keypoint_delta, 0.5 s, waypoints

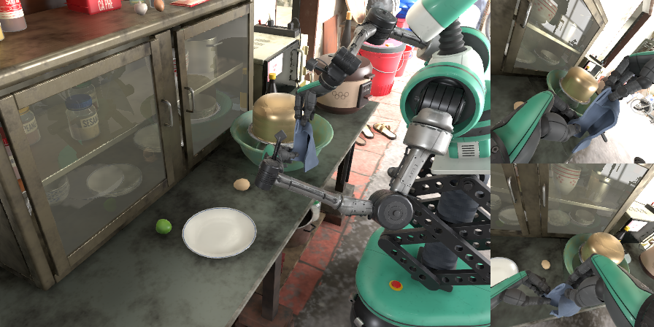R 167 554 1099, -20 94 -27, -51 13 85, 1, tips 14 36 125, 21 51 126, 4 51 127, -12 47 122, -28 49 109. L 143 646 1060, 75 35 56, 60 -2 -80, 0, tips 16 -37 126, 22 -53 127, 4 -49 126, -12 -47 122, -27 -49 109. Camera 841, 0 54 84, 100 0 0

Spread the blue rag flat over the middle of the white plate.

R500500500498500504502499496t503519494i499492497m500493497r500501500l500500500 L500500500t501480493i499512495m500505497r500499500l500499500
